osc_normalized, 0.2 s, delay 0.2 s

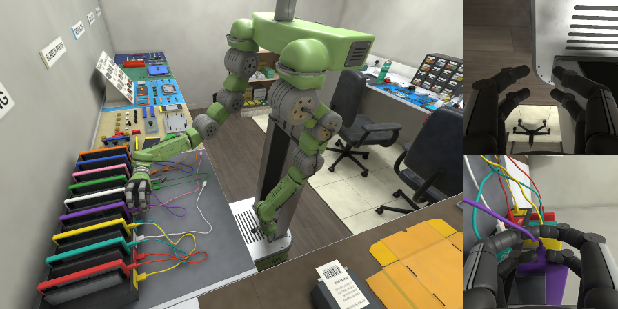R 576 202 928, 10 99 -1, 1 1 100, 0, tips 18 -5 130, 18 4 130, -18 12 130, -18 -12 129. L 18 198 462, -27 0 -96, 0 -100 0, 30, tips 18 23 147, 18 -23 147, -18 -23 147, -18 23 147. Base. Camera 457 675 1495, -29 -72 -63, -94 35 4

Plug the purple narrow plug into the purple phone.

[-0.003, 0.000, 0.000, 0.000, 0.000, 0.000, 1.00, 0.000, 0.000, 0.000, 0.000, 0.000, 0.000, 0.000, 0.000, 0.000, 0.000, 0.000, 0.000, 0.000, 0.000, 0.000, 0.000, 0.000, 0.000, 0.52, 0.000, 0.000, 0.000, 0.000, 0.000, 0.000, 0.000, 0.000, 0.000, 0.000, 0.000, 0.000, 0.000, 0.000, 0.000]
